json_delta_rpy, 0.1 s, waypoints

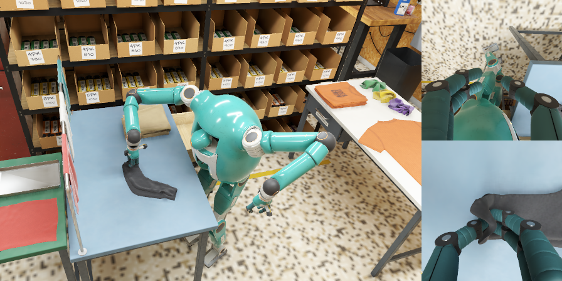R 403 -277 854, -2 -21 -98, 8 98 -21, 0, tips 0 -11 146, 12 5 147, -12 4 147. L 162 415 961, -11 -23 -97, 91 -41 0, 27, tips 0 23 146, 12 -21 147, -12 -21 147. Base. Camera 1125 980 2279, -55 -52 -65, -74 66 10

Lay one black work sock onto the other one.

{"right": {"position": {"x": 0.9, "y": 8.5, "z": -1.4}, "rotation": {"roll": -7.5, "pitch": 0.6, "yaw": 0.0}, "thumb": {"thumb_x": 0.0, "thumb_y": 27.7, "thumb_z": -15.8}, "index": {"index_x": 0.0, "index_y": -20.9, "index_z": -11.3}, "middle": {"middle_x": 0.0, "middle_y": -22.5, "middle_z": -12.5}}, "left": {"position": {"x": 0.6, "y": 0.0, "z": -0.2}, "rotation": {"roll": 0.1, "pitch": -0.1, "yaw": -0.4}, "index": {"index_x": 0.0, "index_y": 0.1, "index_z": -0.1}, "middle": {"middle_x": 0.0, "middle_y": 0.3, "middle_z": -0.1}}}
